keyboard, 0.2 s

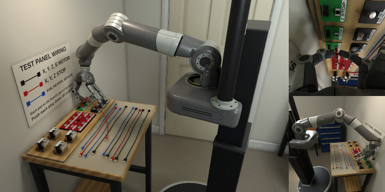R -364 636 1199, -8 96 -26, 96 1 -27, 10, tips 0 -18 157, 30 125 157, 0 16 160, -30 122 159. Base. Camera 694, 0 45 89, 100 1 0

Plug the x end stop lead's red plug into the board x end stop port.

> a3 f10 s6
